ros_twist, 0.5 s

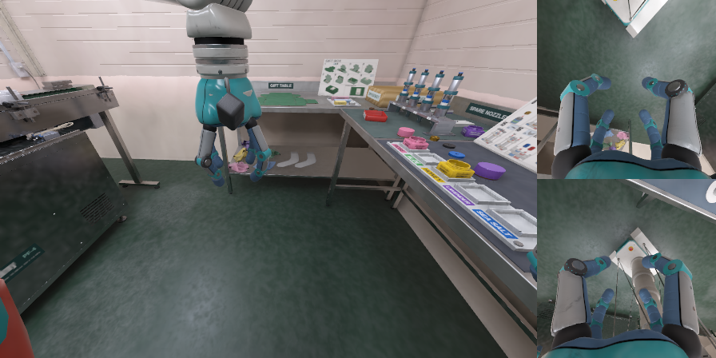R 335 -151 136, 0 0 -100, -100 -1 0, 60, tips 0 -37 123, 36 0 123, 0 37 123, -36 0 123. L 333 217 137, 1 0 -100, -100 1 -1, 59, tips 0 36 123, 36 0 123, 0 -36 123, -36 0 123. Base. Head 31 34. Camera 150 45 282, 70 43 -57, 52 -85 0

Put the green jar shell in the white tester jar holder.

right_twist: {linear: {x: 0.000, y: 0.000, z: 0.000}, angular: {x: 0.00, y: 0.00, z: 0.00}}
right_gripper: {position: 0.060}
right_thumb: {thumb_x: 0.000, thumb_y: 0.000, thumb_z: 0.000}
right_index: {index_x: 0.000, index_y: 0.000, index_z: 0.000}
right_middle: {middle_x: 0.000, middle_y: 0.000, middle_z: 0.000}
right_ring: {ring_x: 0.000, ring_y: 0.000, ring_z: 0.000}
left_twist: {linear: {x: 0.000, y: 0.000, z: 0.000}, angular: {x: 0.00, y: 0.00, z: 0.00}}
left_gripper: {position: 0.060}
left_thumb: {thumb_x: 0.000, thumb_y: 0.000, thumb_z: 0.000}
left_index: {index_x: 0.000, index_y: 0.000, index_z: 0.000}
left_middle: {middle_x: 0.000, middle_y: 0.000, middle_z: 0.000}
left_ring: {ring_x: 0.000, ring_y: 0.000, ring_z: 0.000}
cmd_vel: {linear: {x: -0.198, y: 0.025}, angular: {z: -0.312}}
head: {pan: 0.00, tilt: 0.00}
